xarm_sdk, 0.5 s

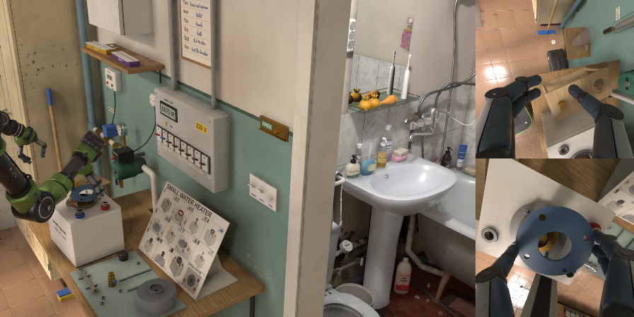R 552 58 265, 11 6 -99, 35 -94 -2, 113, tips 0 -66 146, 12 65 147, -12 65 147. L 550 440 296, 31 14 -94, 87 -44 22, 42, tips 0 30 146, 12 -28 146, -12 -29 147. Base. Camera -408 -1610 1207, 68 62 -40, 67 -74 1
right.set_servo_cartesian([552.0, 57.7, 265.3, -179.0, -7.2, 20.4])
right.set_gripper_position(764)
right.move_thumb(0.0, -65.6, 146.5)
right.move_index(11.5, 64.8, 147.4)
right.move_middle(-11.5, 64.9, 147.4)
left.set_servo_cartesian([550.3, 440.0, 296.1, 166.7, -15.2, 66.8])
left.set_gripper_position(280)
left.move_thumb(0.0, 30.0, 145.6)
left.move_index(11.5, -28.5, 146.4)
left.move_middle(-11.5, -28.9, 146.6)
base.move(0.0, 0.0, 0.0)

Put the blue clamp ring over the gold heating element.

right.set_servo_cartesian([552.6, 97.1, 247.3, -179.8, -0.2, 20.6])
right.set_gripper_position(667)
right.move_thumb(0.0, -55.7, 148.5)
right.move_index(11.5, 55.9, 149.1)
right.move_middle(-11.5, 55.7, 149.2)
left.set_servo_cartesian([550.0, 439.8, 296.3, 166.6, -15.2, 66.8])
left.set_gripper_position(283)
left.move_thumb(0.0, 29.9, 145.0)
left.move_index(11.5, -28.7, 146.4)
left.move_middle(-11.5, -29.0, 146.7)
base.move(0.0, -0.1, 0.0)
